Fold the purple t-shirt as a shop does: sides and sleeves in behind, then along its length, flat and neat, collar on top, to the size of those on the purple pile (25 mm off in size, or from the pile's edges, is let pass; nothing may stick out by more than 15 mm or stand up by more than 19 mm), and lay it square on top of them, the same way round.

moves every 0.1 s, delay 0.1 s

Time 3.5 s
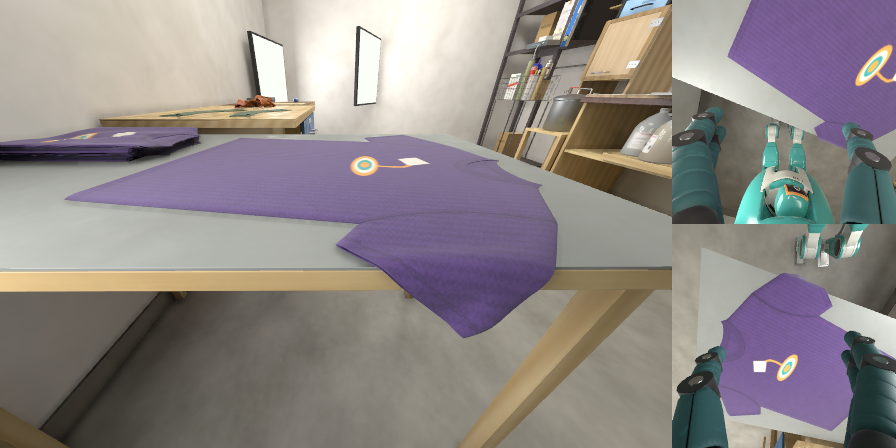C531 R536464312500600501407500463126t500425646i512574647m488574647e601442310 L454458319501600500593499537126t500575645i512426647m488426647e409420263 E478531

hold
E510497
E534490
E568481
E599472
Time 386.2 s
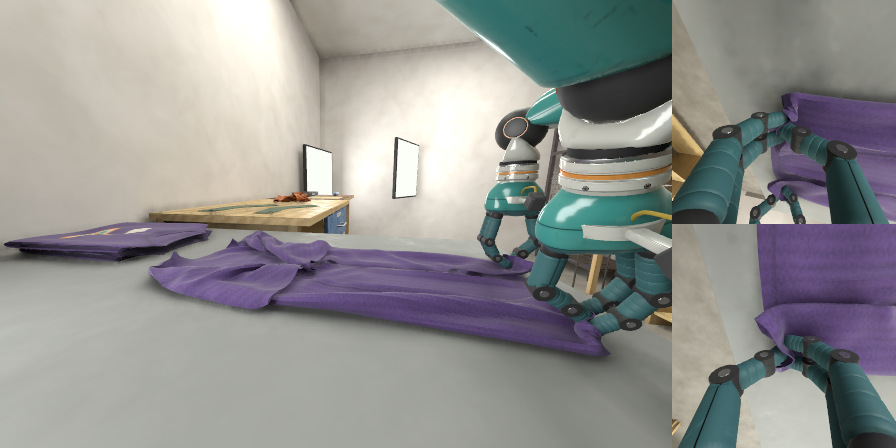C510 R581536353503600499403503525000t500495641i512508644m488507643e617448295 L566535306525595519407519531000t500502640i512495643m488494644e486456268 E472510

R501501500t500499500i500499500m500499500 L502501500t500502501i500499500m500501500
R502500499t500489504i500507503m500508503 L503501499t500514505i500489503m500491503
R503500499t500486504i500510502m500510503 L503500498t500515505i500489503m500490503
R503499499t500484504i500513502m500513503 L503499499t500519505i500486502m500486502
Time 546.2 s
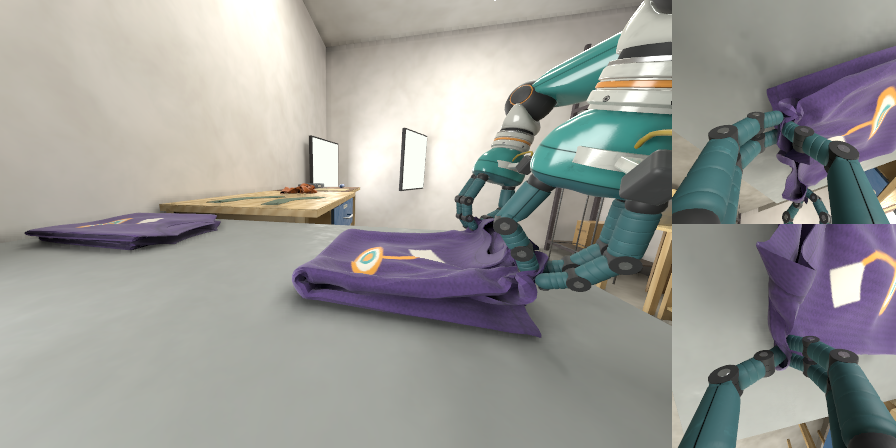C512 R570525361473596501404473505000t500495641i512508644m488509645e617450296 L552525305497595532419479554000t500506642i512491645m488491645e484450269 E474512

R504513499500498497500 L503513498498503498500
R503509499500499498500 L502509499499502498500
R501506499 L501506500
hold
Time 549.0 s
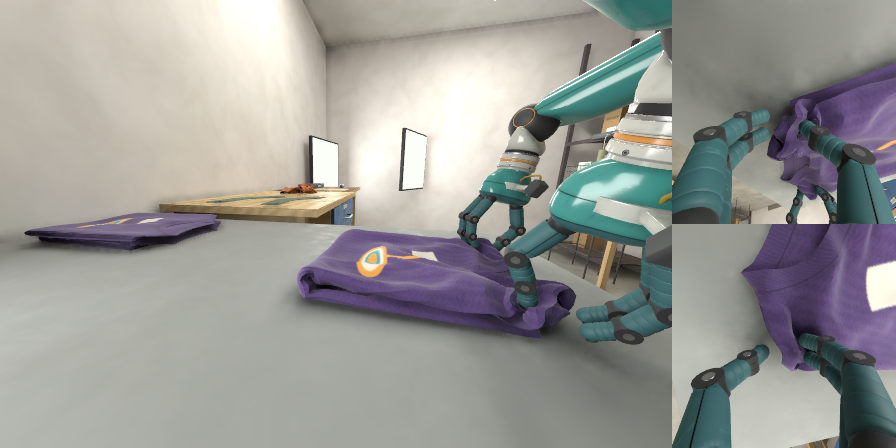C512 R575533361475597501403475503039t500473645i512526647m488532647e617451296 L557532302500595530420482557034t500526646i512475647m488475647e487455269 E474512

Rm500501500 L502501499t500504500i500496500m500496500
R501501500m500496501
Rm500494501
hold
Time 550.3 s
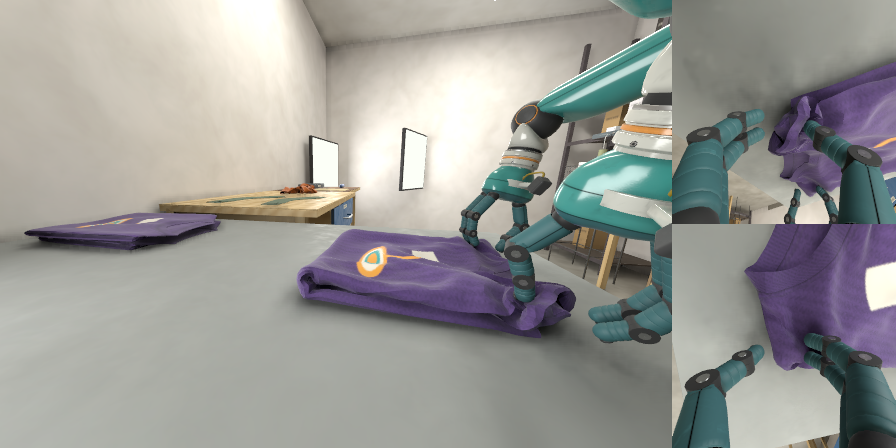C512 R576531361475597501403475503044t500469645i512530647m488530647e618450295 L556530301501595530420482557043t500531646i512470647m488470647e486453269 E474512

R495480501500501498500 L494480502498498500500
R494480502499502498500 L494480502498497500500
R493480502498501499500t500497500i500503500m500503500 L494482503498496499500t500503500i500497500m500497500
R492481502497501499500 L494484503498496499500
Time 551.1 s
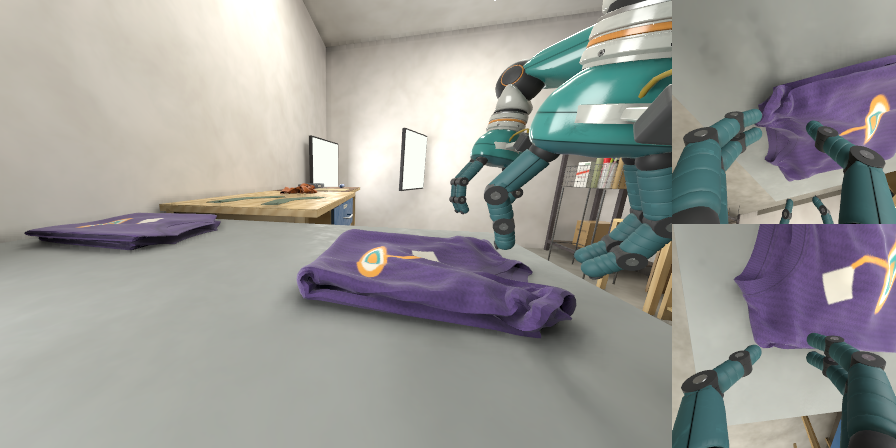C512 R570514362480598497402480507051t500465645i512534647m488533647e616450298 L551516303500597524415488551050t500534646i512467647m488467647e480446270 E474512

R487482502496502498500m500504500 L492489505498496499500t500503500i500497500m500497500
R487483502496501498500t500494500i500506500m500506500 L492490506498496499500t500506500i500494500m500493500
R486484502497501498500t500496500i500504500m500503500 L492491506498496499500t500503500i500496500m500496500
R487486503497501498500t500494500i500507500m500506500 L493494506498496499500t500507500i500493500m500493500
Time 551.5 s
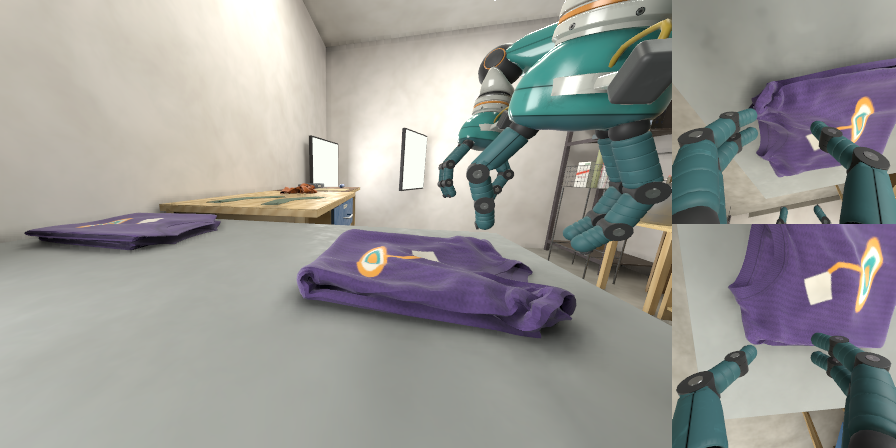C512 R565507363482598492402483510062t500460645i512538647m488539647e612453303 L548511305500598522412490546060t500539646i512462647m488462647e477444271 E474512

R488488503497501499500t500497500i500504500m500504500e489502512 L493496505498496499500t500504500i500496500m500497500
R491492501498501499500t500494500i500507500m500507500e492499508 L495498504t500507500i500493500m500493500
R494494500t500495500 L497498503499499500500
hold
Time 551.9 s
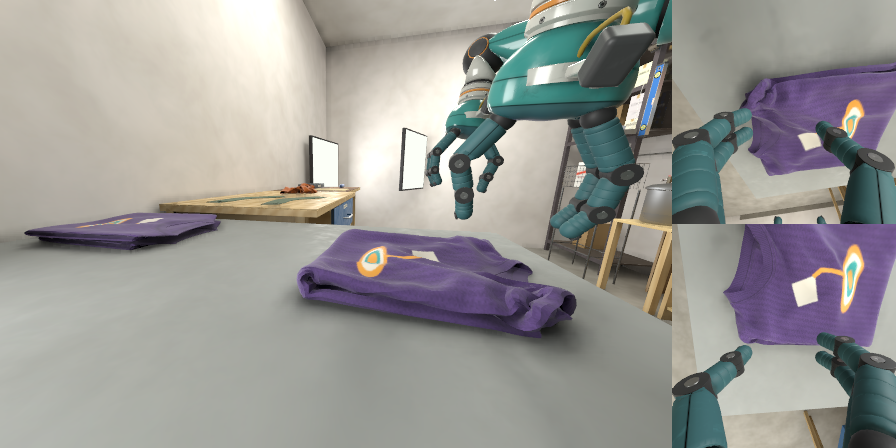C512 R560502363484598488402486513073t500455645i512544647m488544647e608454307 L545509307501598519409493542072t500545646i512456647m488456647e474444271 E474512

hold
hold
hold
E491501
E469503
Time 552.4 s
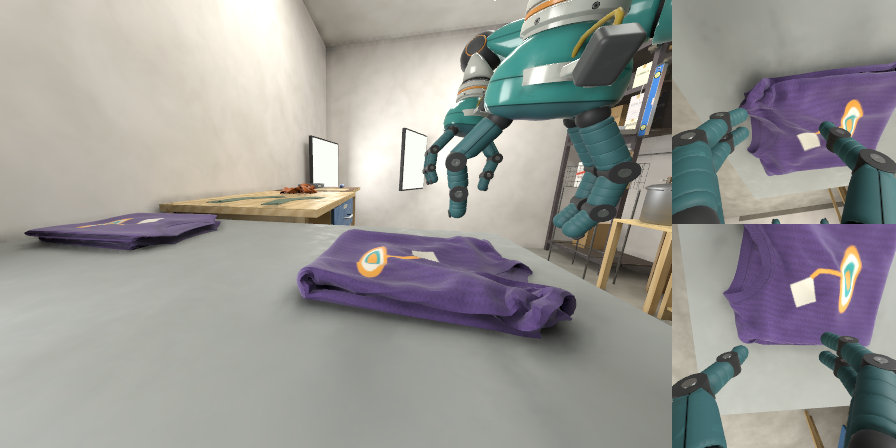C512 R559501363485598488402486513080t500451645i512548647m488548647e608454308 L544509308501598518409493542079t500549646i512452647m488452647e474444272 E474512

E442506
E425508
E431507
hold
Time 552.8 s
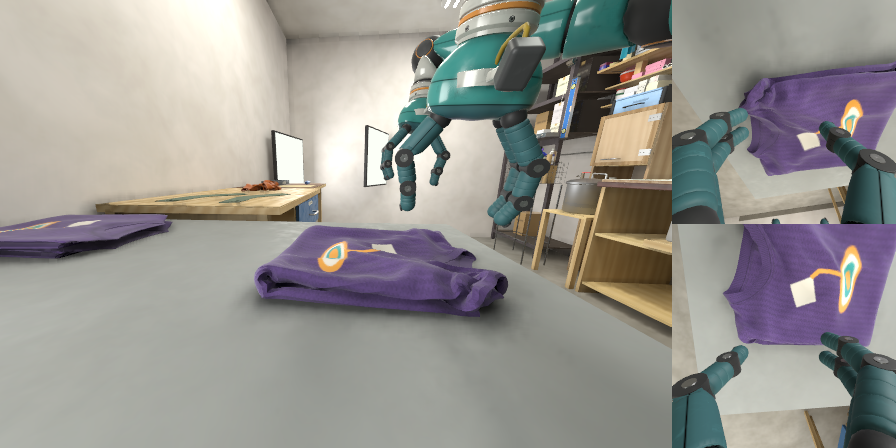C513 R533501372487598486401486494080t500451645i512548647m488548647e591453327 L528508315497598518403493524079t500549646i512452647m488452647e466443266 E463513

hold
R499500500
hold
hold
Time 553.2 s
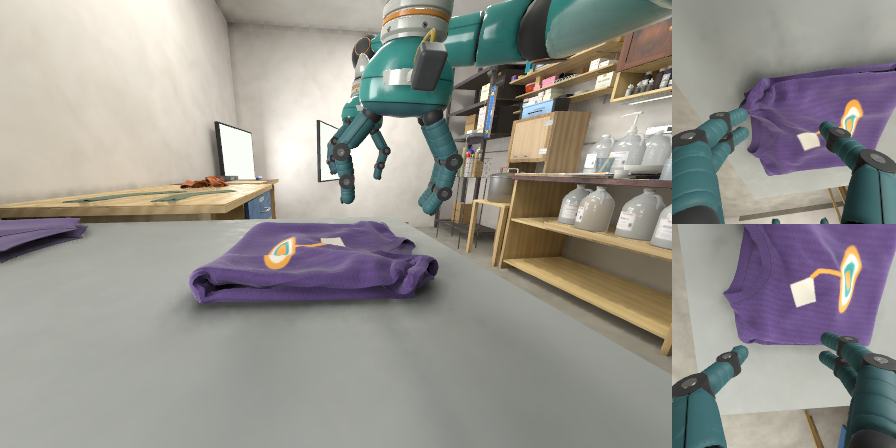C514 R510500375489598484403486479080t500451645i512548647m488548647e574453339 L515508318494598518401493509079t500549646i512452647m488452647e461443260 E454514

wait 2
Lt500499500
L501501500t500492500i500505500m500505500
L502502500t500496500i500503500m500503500
L503503500501499499500t500497500i500505500m500504500
L503504500t500497500i500505500m500505500
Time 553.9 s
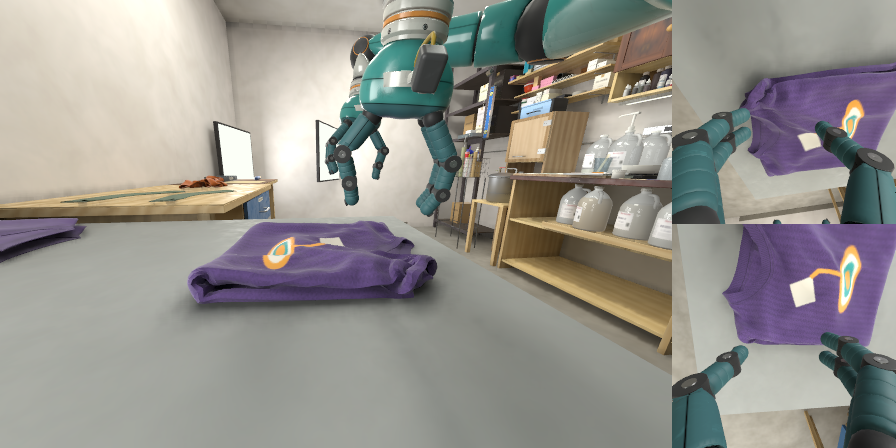C514 R510500375489598484403486479080t500451645i512548647m488548647e574453340 L515508318495598518401493508071t500544646i512455647m488455647e461443260 E454514

L503505499
L505507499501500500500t500496500i500505500m500505500
L506508499501500499500t500496500i500505500m500505500
L506508499t500495500i500505500m500505500
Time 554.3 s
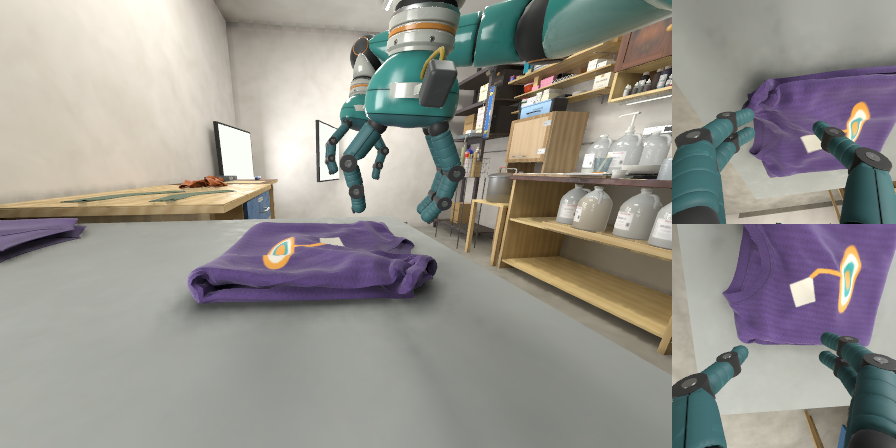C514 R510500375489598484403486479080t500451645i512548647m488548647e574453340 L517511318495598519401493508063t500541646i512460647m488460647e462444261 E454514

L505508500501499499500t500495500i500505500m500505500
L505508500t500495500i500505500m500505500
L505509499501499499500t500495500i500505500m500505500
L505509499t500494500i500505500m500505500
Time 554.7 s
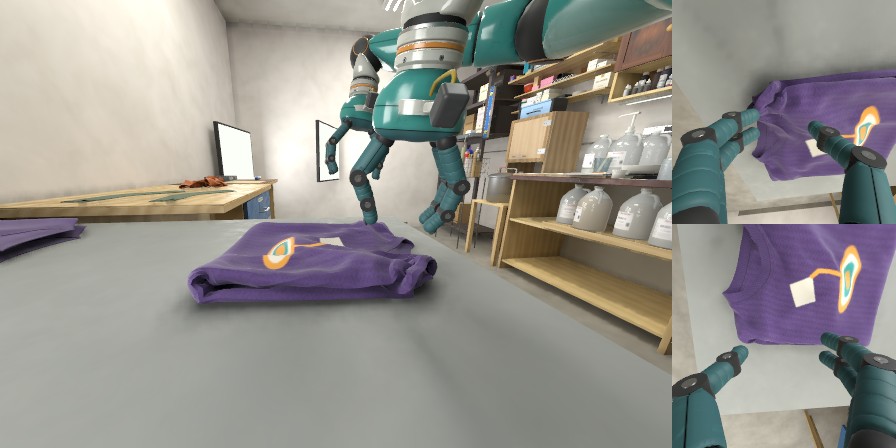C514 R510500375489598484403486479080t500451645i512548647m488548647e574453340 L519515318496598520400495506051t500534646i512467647m488466647e463446261 E454514

L504509499501500499500t500494500i500505500m500506500
L504509500t500494500i500506500m500506500
L503509500501499499500t500494500i500506500m500506500
L503509500t500494500i500506500m500506500
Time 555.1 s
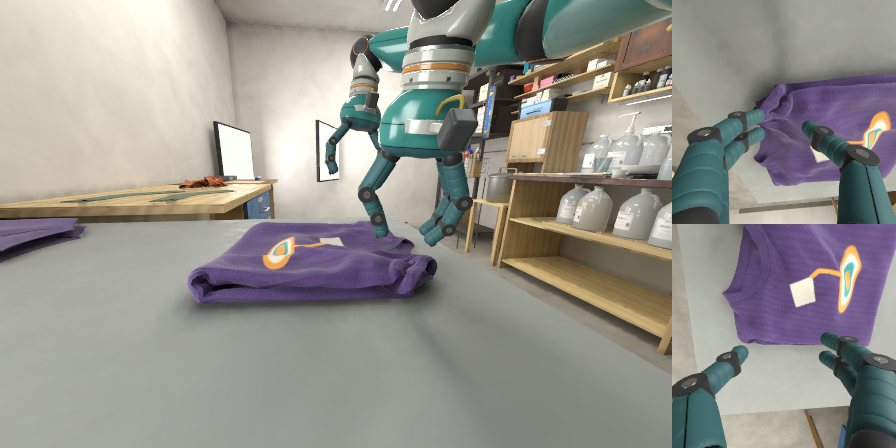C514 R510500375489598484403486479080t500451645i512548647m488548647e574453340 L521519318497598522400496505037t500527646i512473647m488473647e463448262 E454514

L503509499501500500500t500494500i500506500m500506500
L502509499501500500500t500494500i500506500m500506500
L502510499t500494500i500506500m500506500
L502510500t500494500i500506500m500506500
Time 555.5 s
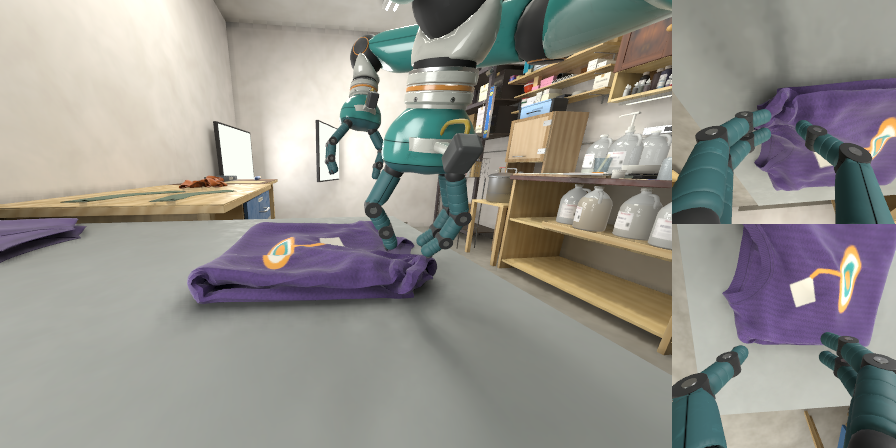C514 R510500375489598484403486479080t500451645i512548647m488548647e574453340 L522523317497597523400496505023t500520646i512480647m488479647e464450262 E454514

L502510500t500494500i500506500m500506500
L502509500t500495500i500506500m500506500
L502509499t500495498i500504499m500504499
L501508499t500485493i500512495m500512495
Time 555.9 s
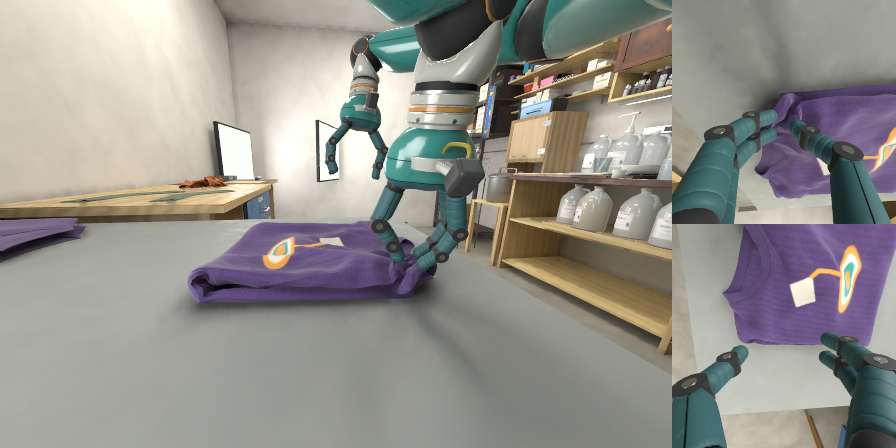C514 R510500375489598484403486479080t500451645i512548647m488548647e574453340 L523526317497597523400496505012t500514646i512485647m488485647e465452262 E454514

L501507500t500496499i500503499m500503499
L501506500t500490496i500509497m500509497
L500505500t500486493i500512495m500512495
L499503500t500502501i500498501m500499501
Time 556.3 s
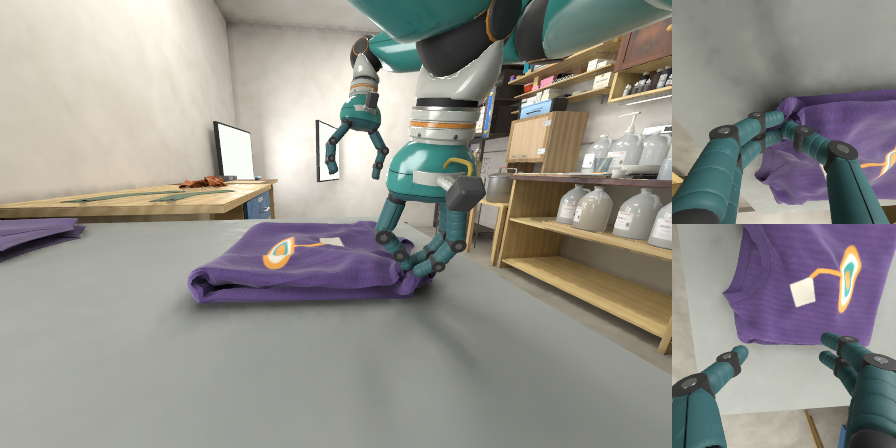C514 R510500375489598484403486479080t500451645i512548647m488548647e574453340 L523529317497597523400496505000t500504642i512493644m488493644e466453263 E454514

L500502500t500509504i500495503m500496503
Lt500509504i500495503m500495503
L502501500
L503501500t500502501
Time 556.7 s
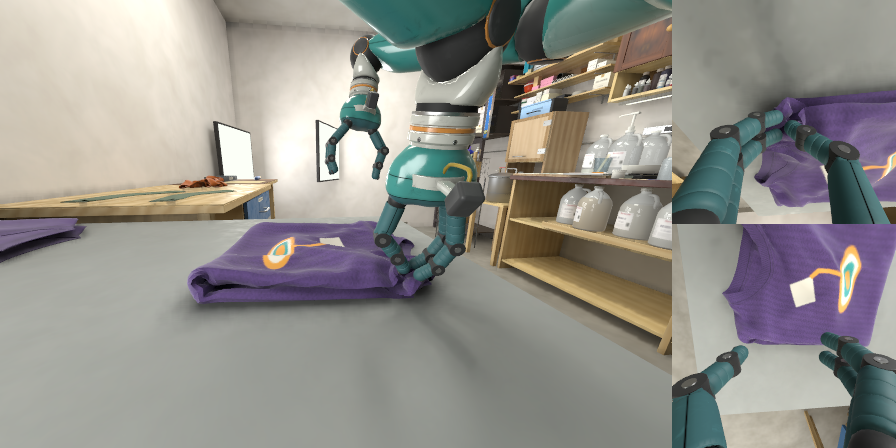C514 R510500375489598484403486479080t500451645i512548647m488548647e574453340 L523530317497597523400496505003t500510645i512490646m488491646e466454263 E454514

L505501500500500499500
L506501500
L507502500
L507502500500500499500
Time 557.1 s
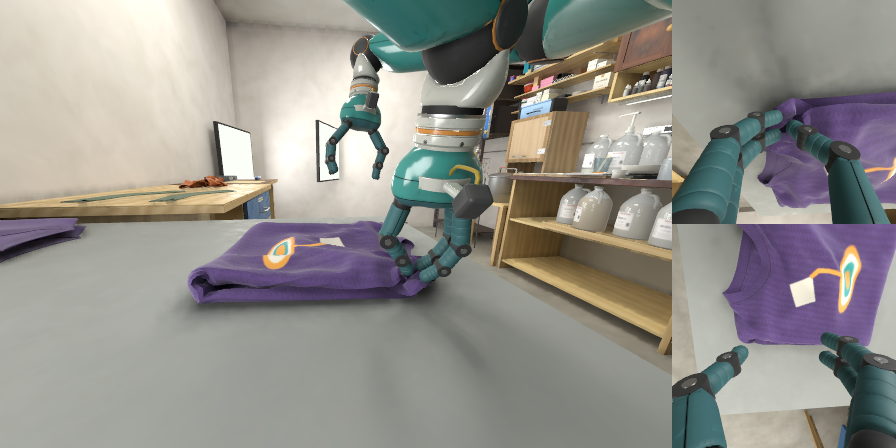C514 R510500375489598484403486479080t500451645i512548647m488548647e574453340 L526531317498597523400497505004t500511645i512490646m488490647e468455263 E454514

L507502500
L507502500500500499500
L507502500500501499500
L507502500
